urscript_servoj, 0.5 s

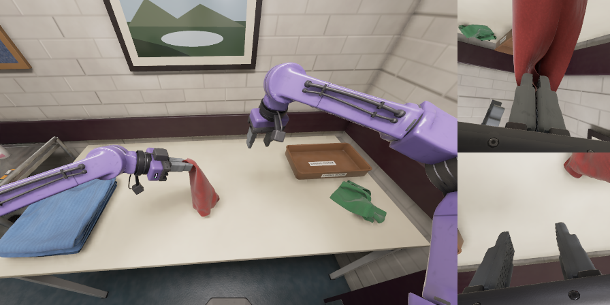R joints 119 34 80 91 -40 -101 76, 543 -95 354, 21 12 -97, -22 97 8, 50. L joints 125 74 54 124 -47 -33 -25, 499 137 291, 41 -76 -51, 89 46 2, 6. Torso joints 750. Base. Head 0 43. Camera 133 0 691, 73 0 -68, 0 -100 0
servoj([2.0818, 0.5901, 1.4021, 1.5946, -0.7055, -1.7647, 1.3245]) # right
rq_move(120) # right
servoj([2.1862, 1.2889, 0.9499, 2.1667, -0.8245, -0.5678, -0.4424]) # left
rq_move(238) # left
set_torso([0.750])
set_base([0.000, 0.000, 0.0000])
set_head([0.0011, 0.7522])

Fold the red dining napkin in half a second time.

servoj([1.9647, 0.6997, 1.5061, 1.6157, -0.6650, -1.7859, 0.9126]) # right
servoj([2.2613, 1.1958, 1.0204, 2.0366, -0.5714, -0.9299, -0.4300]) # left
rq_move(255) # left
set_base([0.000, 0.000, 0.0004])
set_head([-0.0019, 0.7533])
